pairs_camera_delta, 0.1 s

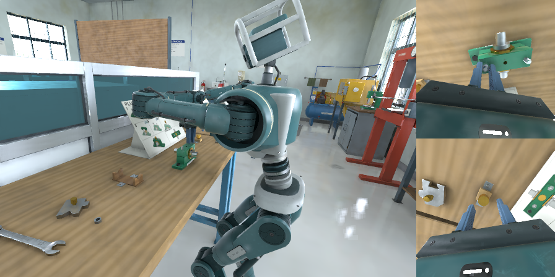R -63 -58 1246, -7 95 31, -95 3 -31, 49. L -87 10 971, -7 95 29, -69 17 -70, 16. Base. Camera 412, 6 -95 -31

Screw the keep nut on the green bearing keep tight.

R: position x=+0 y=+0 z=+0 | L: position x=+0 y=+0 z=+0 rotation rx=-0.3 ry=+3.8 rz=+1.2 grip=-16 | base forward=+0 left=+0 turn_left=+0.0
